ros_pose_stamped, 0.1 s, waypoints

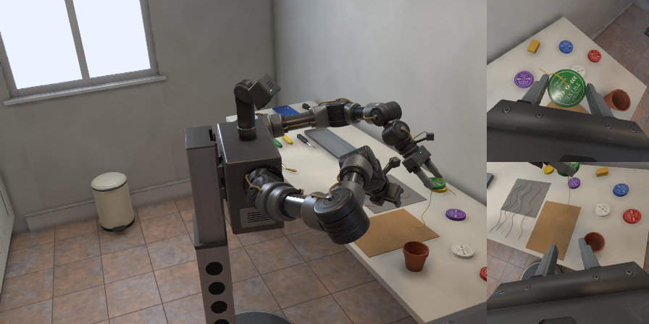R 449 -275 242, 51 43 -74, 65 -76 0, 40. L 667 -138 213, 50 -50 -71, -71 -70 0, 69. Base. Camera -107 -1478 1019, 8 90 -43, 99 -13 -7
right_pose: {position: {x: 0.4493, y: -0.2752, z: 0.2424}, orientation: {x: -0.876, y: -0.323, z: -0.338, w: 0.122}}
right_gripper: {position: 0.0399}
left_pose: {position: {x: 0.6671, y: -0.1383, z: 0.2127}, orientation: {x: 0.852, y: -0.356, z: 0.354, w: 0.147}}
left_gripper: {position: 0.0691}
base: {forward: 0.0000, left: 0.0000, turn_left: 0.000}

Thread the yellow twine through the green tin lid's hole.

right_pose: {position: {x: 0.4492, y: -0.2755, z: 0.2415}, orientation: {x: -0.875, y: -0.323, z: -0.338, w: 0.123}}
left_pose: {position: {x: 0.6530, y: -0.1343, z: 0.2009}, orientation: {x: 0.852, y: -0.357, z: 0.354, w: 0.147}}
left_gripper: {position: 0.0548}
base: {forward: 0.0002, left: 0.0000, turn_left: 0.001}
